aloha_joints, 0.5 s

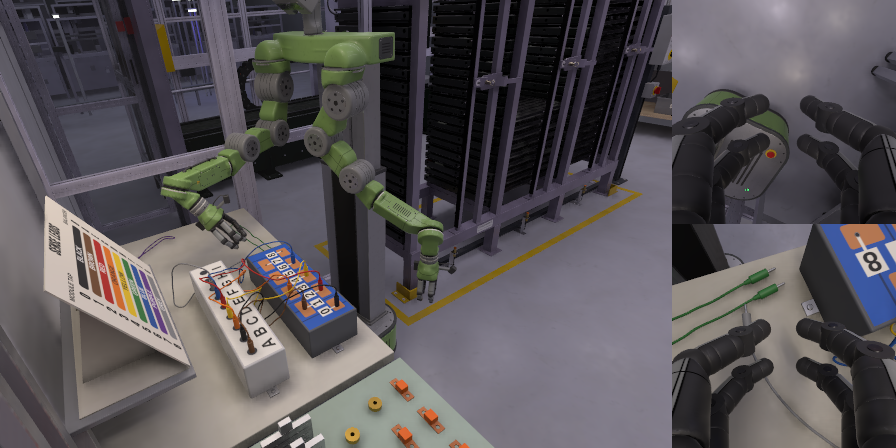R joints -18 16 60 15 90 -143 19, 460 62 925, -48 39 -79, 51 85 11, 19, tips 19 -18 146, 18 18 146, -18 18 146, -18 -17 146. L joints 105 -35 71 31 158 79 -100, 4 490 669, 0 1 -100, 89 46 0, 24, tips 18 20 146, 18 -20 147, -18 -20 147, -18 20 147. Torso joints 738. Base. Camera 935 1129 1586, -56 -67 -49, -74 67 -6
[1.829, -0.610, 1.241, 0.547, 2.751, 1.383, -1.739, 0.19, 0.018, 0.020, 0.146, 0.018, -0.020, 0.147, -0.018, -0.020, 0.147, -0.018, 0.020, 0.147, -0.311, 0.281, 1.040, 0.263, 1.566, -2.493, 0.332, 0.15, 0.019, -0.018, 0.146, 0.018, 0.018, 0.146, -0.018, 0.018, 0.146, -0.018, -0.017, 0.146, 0.738, 0.000, 0.000, 0.000]

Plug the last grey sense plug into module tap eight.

[1.830, -0.623, 1.270, 0.529, 2.751, 1.382, -1.739, 0.19, 0.018, 0.020, 0.146, 0.018, -0.020, 0.147, -0.018, -0.020, 0.147, -0.018, 0.019, 0.147, -0.159, 0.170, 0.936, 0.222, 1.895, -2.479, 0.456, 0.15, 0.019, -0.018, 0.146, 0.018, 0.017, 0.146, -0.018, 0.017, 0.147, -0.018, -0.017, 0.146, 0.734, 0.000, 0.000, 0.000]
